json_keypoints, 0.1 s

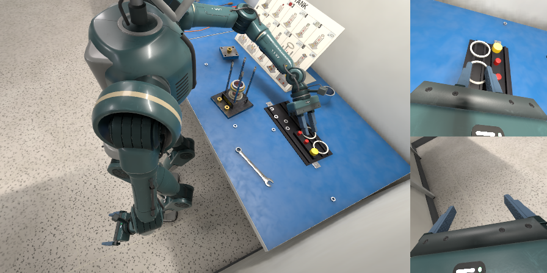R -183 -311 478, -82 -1 -57, -1 100 0, 110. L 606 -15 928, 35 -75 -57, -91 -42 -1, 30. Base. Camera 165 -491 1568, 6 55 -84, 100 2 9
{"right": {"points": [-84.8, -309.5, 546.7, -182.2, -375.7, 477.9, -183.8, -245.7, 477.7]}, "left": {"points": [563.5, 74.1, 995.5, 583.2, -25.9, 927.3, 628.7, -4.9, 928.0]}, "base": [0.0, 0.0, 0.000]}

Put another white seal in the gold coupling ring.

{"right": {"points": [-84.7, -309.6, 546.7, -182.2, -375.8, 477.9, -183.7, -245.8, 477.7]}, "left": {"points": [555.1, 84.5, 1021.0, 570.2, -16.5, 952.8, 618.5, 3.8, 953.6]}}
